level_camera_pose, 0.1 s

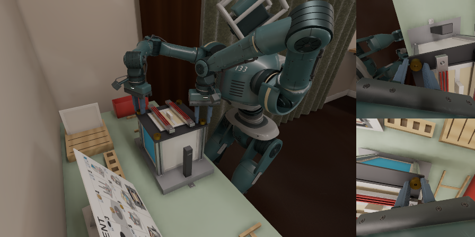R -163 422 731, -1 100 0, -80 -1 60, 25. L 94 424 655, 0 100 0, -100 0 -4, 34. Base. Camera 626, 0 54 84, 100 0 0
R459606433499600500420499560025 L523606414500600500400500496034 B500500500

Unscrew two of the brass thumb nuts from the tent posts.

R460605432499600501447499585040 L524606414500600500405500532040
